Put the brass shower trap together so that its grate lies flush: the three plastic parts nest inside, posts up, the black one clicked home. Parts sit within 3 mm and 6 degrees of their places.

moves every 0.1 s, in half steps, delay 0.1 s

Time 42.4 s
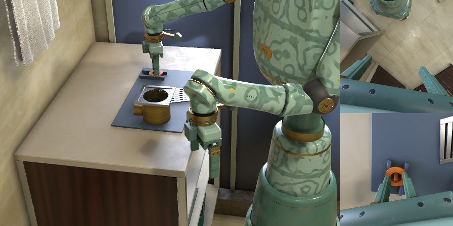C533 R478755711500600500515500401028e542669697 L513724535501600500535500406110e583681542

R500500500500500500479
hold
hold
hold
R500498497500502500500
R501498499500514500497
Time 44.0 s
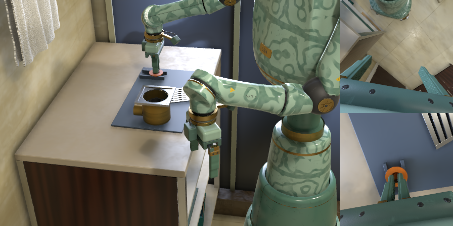C533 R478755711500600500480501402009e542671694 L512724536501600500535500406110e583681542

hold
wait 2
R501498499
R501496499500496500500
R501494499500490500500
R500494500500482500500
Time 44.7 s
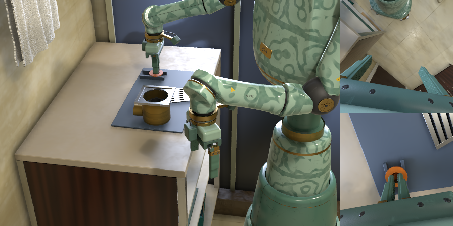C533 R478755711500600500482500402009e542671694 L512724536501600500535500406110e583681542

R500494500500478500500
R500494500500478500500
R499494499500476500500
R499494499500476500500
R500494497500478500500
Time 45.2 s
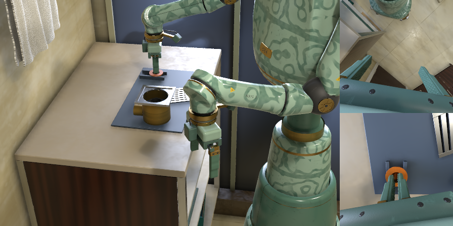C533 R478755711500600500503500400009e542670695 L513724536501600500535500406110e583681542

R501496499500478500500
R501496499500476500500
R501494499500476500500
R499494499500476500500
R499496499500476500500
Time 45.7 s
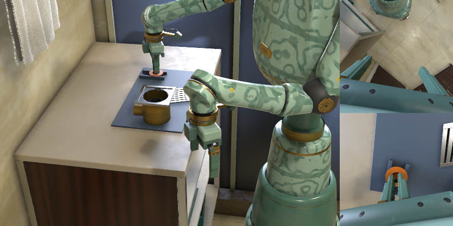C533 R478755711500600500524500403009e542670697 L512724536501600500535500406110e583681542

R500496497501478501500
R500494497501478501500
R500494497500476500500
R500496497500476500500
R501496499500478500500
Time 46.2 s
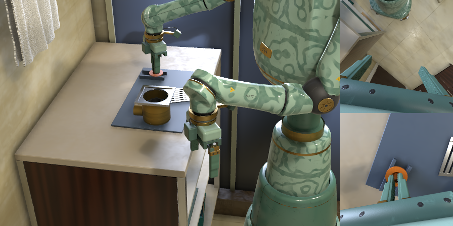C533 R478755711500600500545500411009e542669698 L513724536501600500535500406110e583681542

R501494499500482500500
R501494499500488500500
hold
hold
R501498499
hold
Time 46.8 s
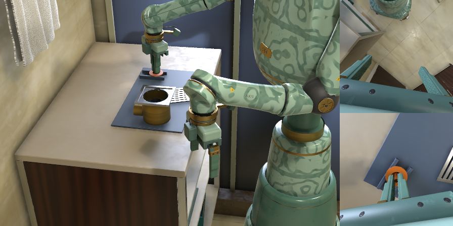C533 R478755711500600501555500416009e542668698 L513724536501600500535500406110e583681542

hold
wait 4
R500500500
R500500500500500500540
R500500500500500500540
R500500500500500500540
